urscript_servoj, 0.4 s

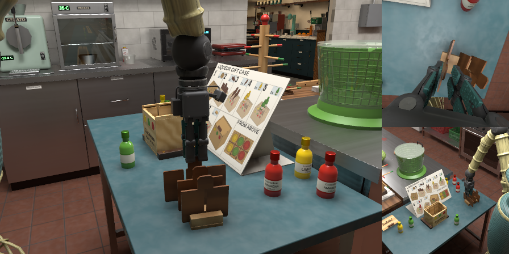R joints 161 22 -29 137 -37 -19 44, 421 -478 129, -4 -4 -100, -68 -73 5, 22. Torso joints 643. Base. Camera -126 -859 417, 77 55 -32, 57 -82 -2
servoj([2.8037, 0.3840, -0.5034, 2.3912, -0.6504, -0.3389, 0.7668])
rq_move(205)
set_torso([0.643])
set_base([0.000, 0.000, 0.0000])

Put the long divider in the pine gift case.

servoj([2.7773, 0.3859, -0.5037, 2.3905, -0.6531, -0.3136, 0.7693])
rq_move(212)
set_base([0.000, 0.000, -0.0001])
